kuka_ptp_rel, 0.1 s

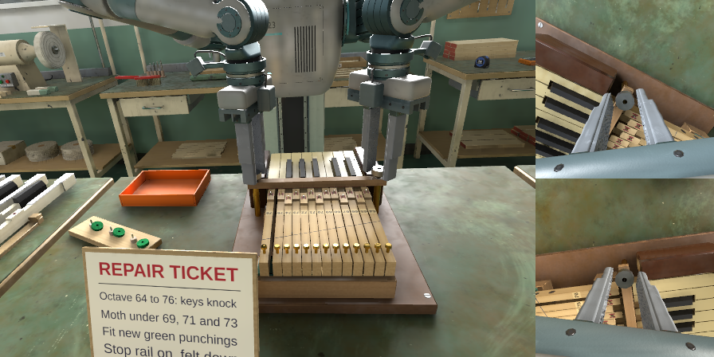R joints 107 22 -109 97 -75 76 -3, 609 -75 96, -1 0 -100, -96 29 0, 35. L joints 109 31 -112 100 -76 76 10, 612 153 96, 0 0 -100, 82 57 0, 36. Torso joints 640. Camera 1178 0 372, -89 -8 -45, -6 100 -7

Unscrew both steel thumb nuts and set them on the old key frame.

R: PTP_REL {A1 0.70, A2 -0.26, A3 -1.05, A4 0.15, A5 0.45, A6 -0.93, A7 12.45}
L: PTP_REL {A1 -0.67, A2 0.29, A3 1.08, A4 0.20, A5 -0.72, A6 0.67, A7 -11.91}
